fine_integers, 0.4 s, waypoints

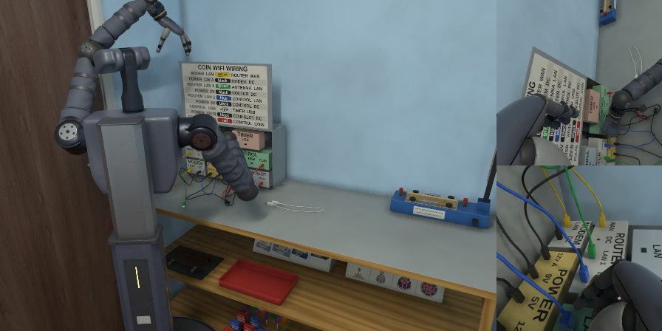R 618 -280 909, 60 -37 -71, 53 85 0, 12, tips 15 28 124, 15 66 125, 7 44 70, -10 41 63, -22 40 57. L 424 -94 1450, 15 16 -97, -13 98 15, 96, tips 15 12 123, 21 -106 124, 4 -106 125, -13 -107 122, -28 -104 102. Base. Camera -1350 -373 1599, 94 -1 -35, -2 -100 -3
61786,-28024,90854,6614,22821,-2662,1239,1527,2772,12385,1540,6627,12536,666,4395,7003,-974,4058,6266,-2180,3993,5734,42357,-9378,145006,-1715,29633,2340,9600,1506,1203,12307,2109,-10570,12422,400,-10624,12529,-1254,-10688,12155,-2815,-10439,10221,0,0,0

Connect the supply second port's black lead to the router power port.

58815,-26467,93354,9717,21895,-3917,1259,1514,2767,12386,1528,6589,12532,567,4462,7317,-973,4058,6552,-2167,3966,5901,42314,-9352,145030,-1659,29671,2322,9600,1502,1197,12309,2111,-10564,12424,400,-10618,12530,-1256,-10692,12154,-2816,-10436,10223,14,-4,-5
